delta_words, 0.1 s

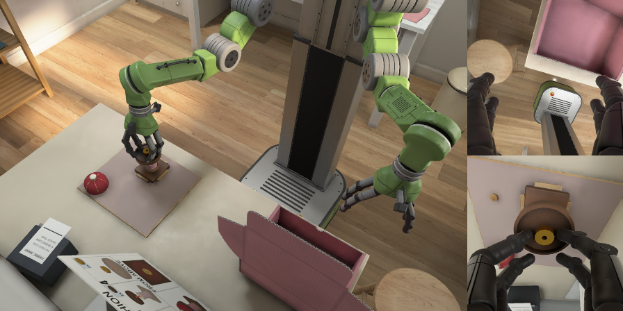R -278 860 706, -9 98 -20, 91 0 -42, 31, tips 18 -23 146, 18 23 147, -18 23 147, -18 -23 147. L 332 759 440, -14 99 -7, -94 -11 32, 126, tips 18 74 147, 18 -74 147, -18 -74 147, -18 74 147. Base. Camera 974, 0 78 63, 100 1 0

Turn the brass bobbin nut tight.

R right 7 near 1 ccw 28 close 1t500500500i500500500m500500500r500501500 L right 0 B500500500
